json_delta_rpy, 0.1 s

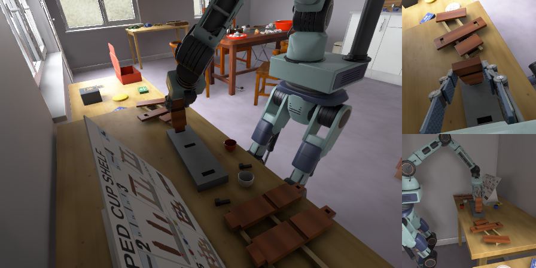R 535 -103 147, -12 -70 -71, -98 18 0, 52. Base. Camera 824 525 459, -43 -73 -54, -84 54 -5

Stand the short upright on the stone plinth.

{"arm": {"position": {"x": 0.1, "y": 0.1, "z": -1.7}, "grip": 0.31}}
